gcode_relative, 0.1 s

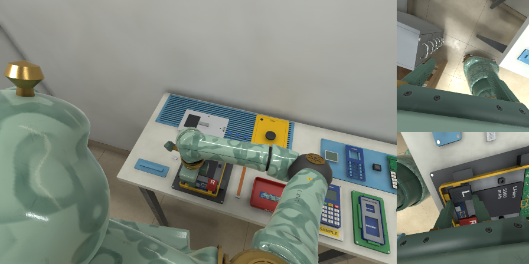R 388 -97 28, -1 -1 -100, 98 -19 -1, 39. L 388 323 132, 0 0 -100, 0 -100 0, 110. Base. Camera 64 -167 751, 58 9 -81, 14 -99 -1

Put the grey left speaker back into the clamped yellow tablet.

T1 G91 G1 X0.0 Y0.0 Z0.0 A0.0 B0.0 C0.0 S53.9
